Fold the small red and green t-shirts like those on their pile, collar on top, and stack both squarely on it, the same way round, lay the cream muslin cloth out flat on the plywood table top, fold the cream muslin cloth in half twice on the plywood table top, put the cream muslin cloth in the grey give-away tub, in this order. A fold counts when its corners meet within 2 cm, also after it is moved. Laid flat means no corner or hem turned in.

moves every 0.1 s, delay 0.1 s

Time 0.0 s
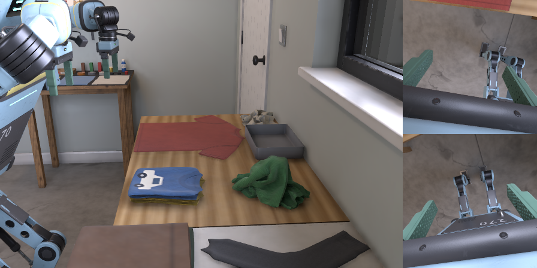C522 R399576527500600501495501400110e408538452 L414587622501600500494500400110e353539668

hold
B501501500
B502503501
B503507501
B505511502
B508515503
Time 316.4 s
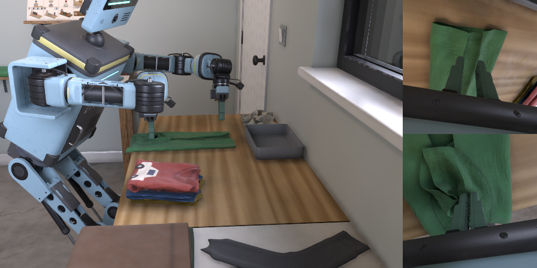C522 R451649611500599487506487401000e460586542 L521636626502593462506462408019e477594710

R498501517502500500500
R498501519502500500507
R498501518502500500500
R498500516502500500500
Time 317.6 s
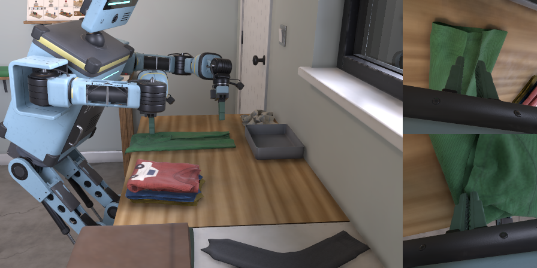C522 R450649627500600495506495400006e460589553 L521636626502593462506462408019e477594710

R501489503502500501503
R502486502502500500500
R502484502502500500500
R503483501502500500500
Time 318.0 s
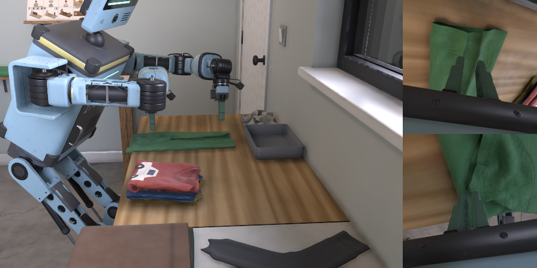C522 R451643628499600499506499400008e460586553 L521636626502593462506462408019e477594710

R503485500
R501491500501500500500
R500497500501500500505
R500500500500500500500
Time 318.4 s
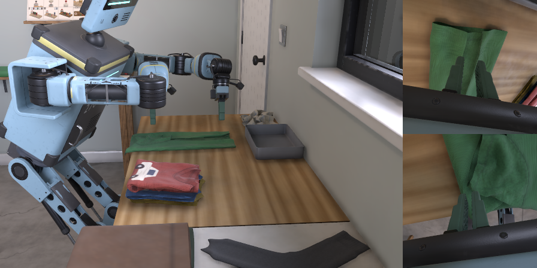C522 R451639628500600500506500400010e461584552 L521636626502593462506462408019e477594710

hold
R500501501500500500497
hold
R500500500
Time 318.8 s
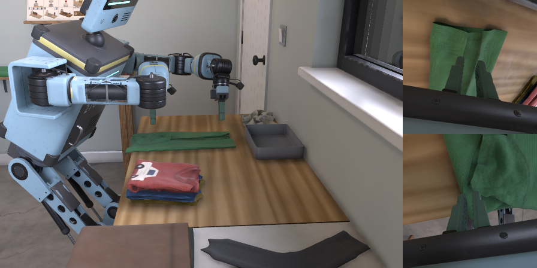C522 R451639628500600500506500400010e460585552 L521636626502593462506462408019e477594710

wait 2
R500500499 L500500499
L501500497500501500500 B500500503
R501500498500501500500 L501500495 B499499506
R502500497500502500500 L502500493500502500500 B499498509
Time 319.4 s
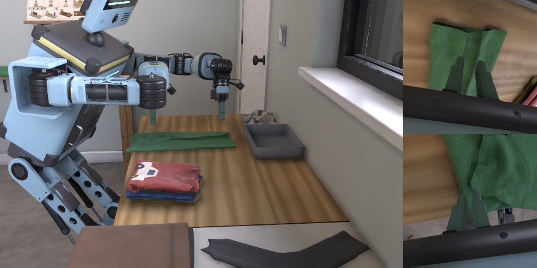C522 R451639628500600500506500400010e461585552 L521636626502593462506462408019e476594710

R503500495500503500500 L502500490 B499498511
R503500494500503500500 L503500487500503500500 B499498513
R504500494500503500500 L503500486500504500500 B498497516
R504500493500503500500 L503500484500504500500 B498497518
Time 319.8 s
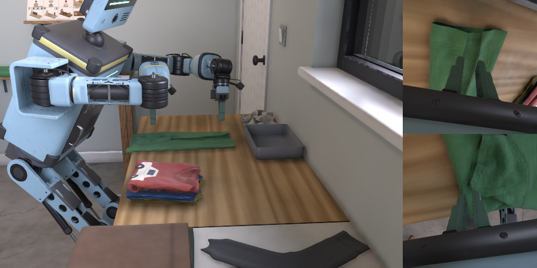C522 R451639628500600500506500400010e463585552 L521636626502593462505462408019e474594708

R504500492500504500500 L504499483500504499500e507496485 B498497520
R504500492500504500500 L505500482500504499500 B498496521
R505500492500504500500 L505500481500504500500 B498496522
R505500491500505500500 L504501479500504500500 B498496522
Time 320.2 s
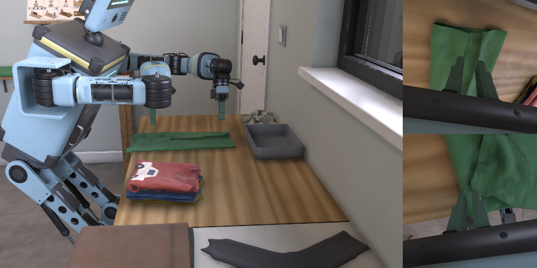C522 R451639628500600500506500400010e466585553 L521636627502593463505462407019e471593706

R505500491500505500500 L504499479500504500500 B497496523
R505500491500504500500 L504500481500504500500 B497496523
R505500491500504500500 L504499481500504500500 B498496523
R505500491500504500500 L504500481500505500500 B498496522
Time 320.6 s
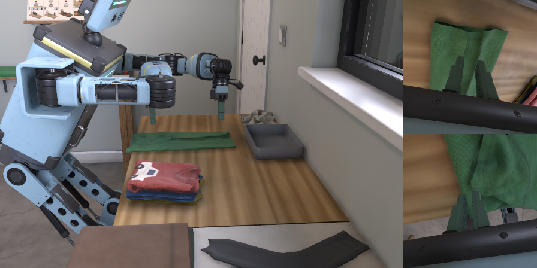C522 R451639629500600500507500400010e469585553 L521636627503593463506463407019e467593702

R505500492500504500500 L505500482500504500500 B498496520
R504500493500504500500 L504500484500504500500 B498497519
R504500494499503500500 L503500485500503500500 B498497517
R503500495499503500500 L503500488500503500500 B499498515
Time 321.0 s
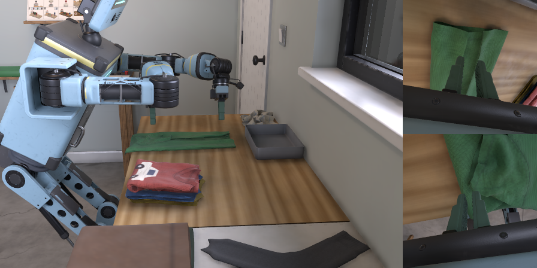C522 R451639629500600500507500400010e471585554 L521636627502593463506463407019e463593699

R503500495500503500500 L503500489 B499498513
R503500496 L502500491500502500500 B499498510
R501500497500501500500 L501500494 B499499507
R500500498 L501499497 B499499504
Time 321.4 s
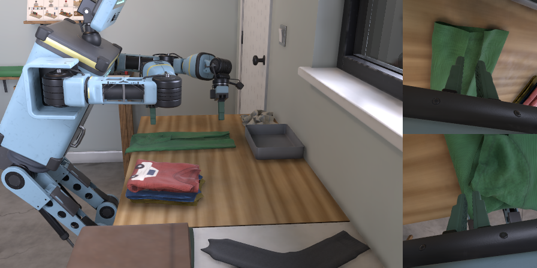C522 R451639629500600500507500400010e473585555 L521636627502593463506463407019e461592697

L501500499
hold
hold
hold
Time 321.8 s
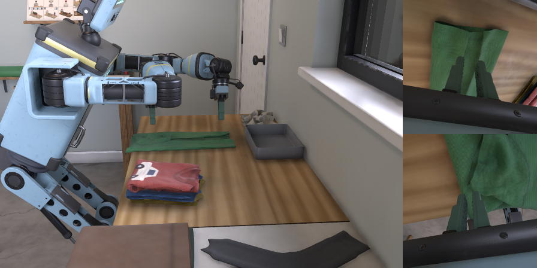C522 R451639629500600500507500400010e473585555 L521636627503593463506463407019e461592697

R501500499500501500504
R503498492501503500500 L500499502500497501500
R507495485501506500500 L500498505500494503500
R510493481502508501500 L499497506500493504500
R510493480502509501500 L499498506501492503503
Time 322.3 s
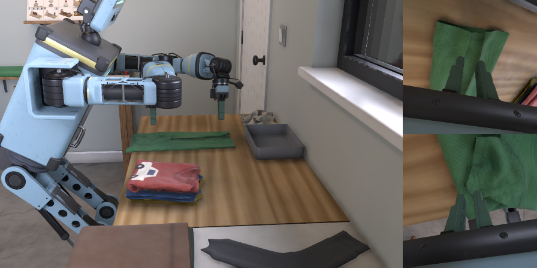C522 R453638624500600501501501400014e473584548 L521635629502593463513463408019e461592698

R511494479502510500500 L499498506501491503500
R512493479502510500500 L500498507500491504500
R514493479502510501500 L500498508500490505500
R515494479502511501503 L500498508501490505500
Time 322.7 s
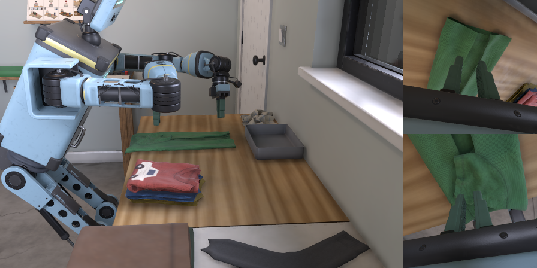C522 R458635615499600505486505401014e472584535 L521634631502593464527464410022e460591700

R516495479502512501500 L500498507501490505500
R517495481503512501500 L500499506500489505500
R518497484503512501500 L499499506500488505500
R519499486502513501503 L499499506501488505503
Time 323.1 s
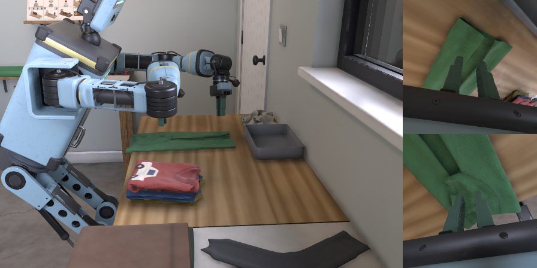C522 R465632607499600509469509405017e470584524 L521634634501593464544468416022e460591701

R520499487502513502500 L500499506501488505500
R521500488502513503500 L500500506500488506500
R522500489502514503500 L500500505500488506500
R523500489502514503503 L500500503501487505500
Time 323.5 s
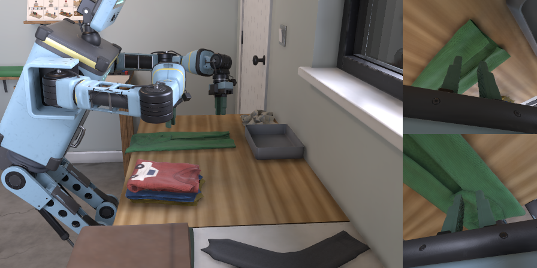C522 R474632601497599513451510414020e468585517 L521633637500594465561472425025e459590702

R524501489502514503500 L500500502501487505500
R525501490503514503500e496500491 L500500501501487506500
R526501491503514503500e496500491 L500501500500487506500
R526501491502514503500e497500493 L500501500500487505503
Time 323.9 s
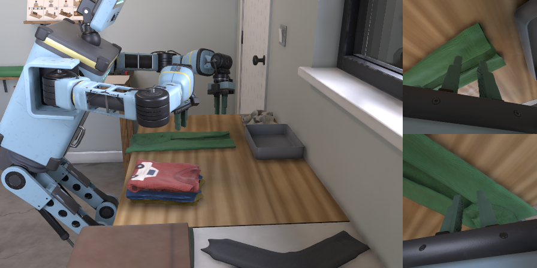C522 R484632596496598517433510427023e466586513 L521633638499594466576479439025e460590702

R526501492502514504500 L501502500501487505500
R526501494502514503504 L502503500501487506500
R526501495502514503500 L503503499501487506500
R526501497502513503504 L503504500501488505500
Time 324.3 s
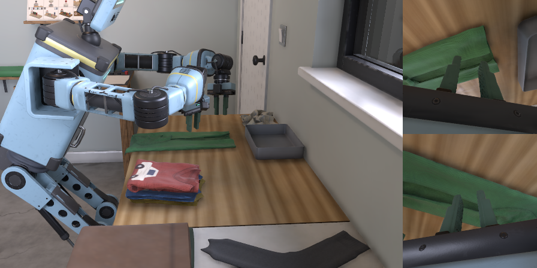C522 R496633593495598521418508443027e465586512 L521634638498594466588486455028e460590700

R526501498503513503500 L503505499501488505500
R526502499502513503500 L503505499501488505500
R525503501501512504500 L503505498501489505500
R524504503501511504500 L504506498501489504503
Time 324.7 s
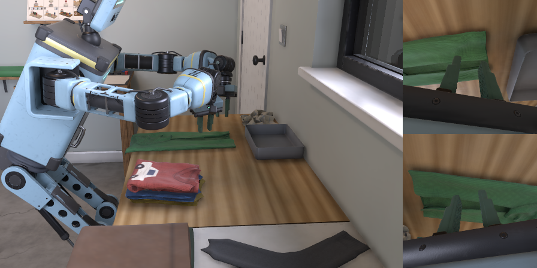C522 R507633592494597526409505460028e467588516 L523636637497594467596493472028e461590698

R524506506501511504503 L504506498500489504500
R524507508501511504500 L504506498500489504500
R523508509501510504500 L504505497501490504500
R522509510501510503500 L504506497501491504500
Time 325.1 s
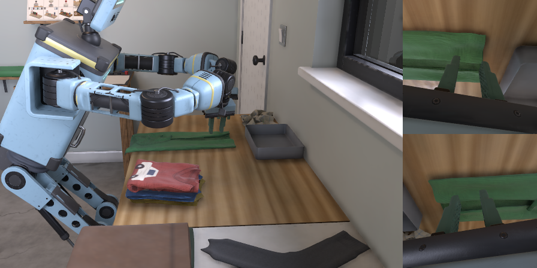C522 R517636594492596528403499475031e470589524 L524639636496594467599500488031e462591695

R521509511501510503500 L503505497500491503500
R520508511501509503500 L503505498500492503500
R519507511501508503500 L503505498501493503500
R516507509501507502500 L503505497501493503500
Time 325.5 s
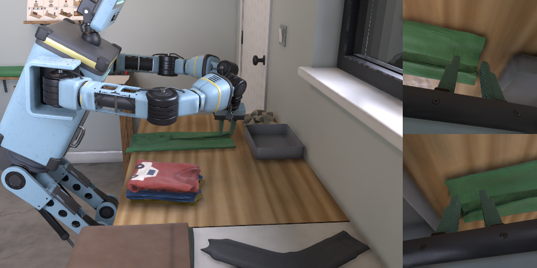C522 R526640599491595531401494489031e472590535 L526641635495594467600505501031e462592692

R510505505
hold
hold
R500499500500500500500
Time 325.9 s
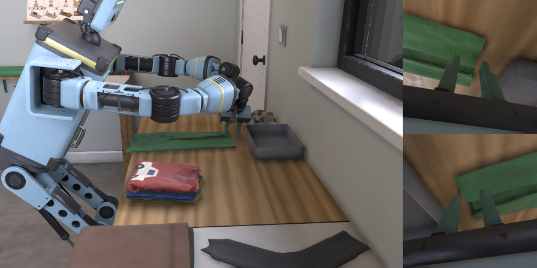C522 R530641601492594532400493494031e472591538 L526642635495594467600507506031e462592691

hold
hold
R500504501500500500503 L500504500
R501509501 L501509501500500500503
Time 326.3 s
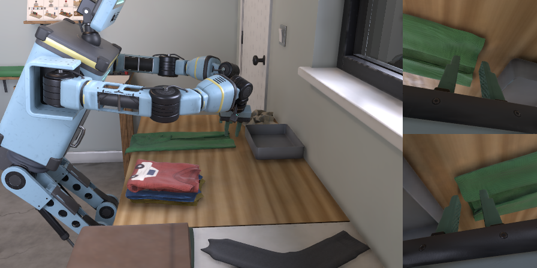C522 R530641601491594532400493494031e472591538 L526642635495594467600507505031e462592691

R501513501 L501513501
R501514501 L501514501
R501514501 L500515501
R501513502 L500514501
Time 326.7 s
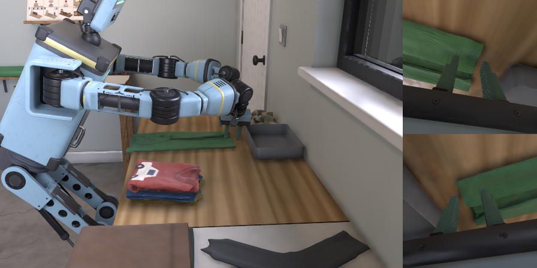C522 R530647601491594532400493494034e472593540 L527648635495594467600507505034e462595691

R501512502 L501512501
R501511501500500500503 L501510501
R501507500 L500506501
hold
